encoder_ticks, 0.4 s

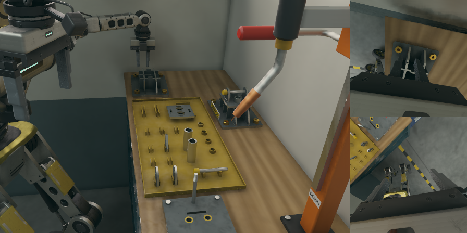R joints -11 140 39 97 142 -99 34, 349 -257 396, 0 0 -100, 0 -100 0, 110. L joints 109 114 -103 73 81 -92 73, 158 704 77, 0 0 -100, 92 40 0, 30. Torso joints 342. Base. Camera 683 -681 653, -22 84 -50, 96 27 4
1923,3636,2493,3154,3659,920,2439,110,3286,3349,881,2879,2974,998,2878,30,342,0,0,2048

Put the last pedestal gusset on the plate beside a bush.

1923,3636,2493,3153,3659,920,2439,110,3269,3367,934,3040,2983,942,2844,30,342,0,0,2048
